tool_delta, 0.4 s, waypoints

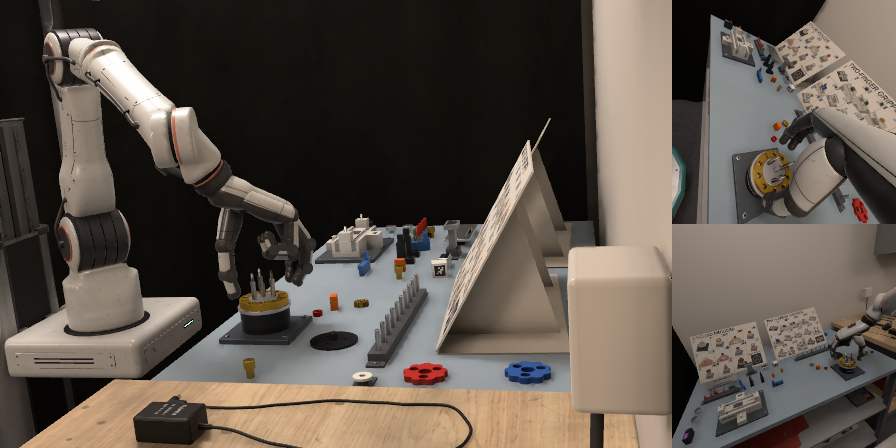R -151 333 1293, -1 100 1, 85 0 53, 92, tips 21 10 176, 34 122 178, 9 123 178, -14 57 92, -31 56 84. Base. Camera 424, -2 19 98, 100 9 0

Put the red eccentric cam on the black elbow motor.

R500500439500500500499t500500500i500500500m500500500r500500502l500500500 B500500500
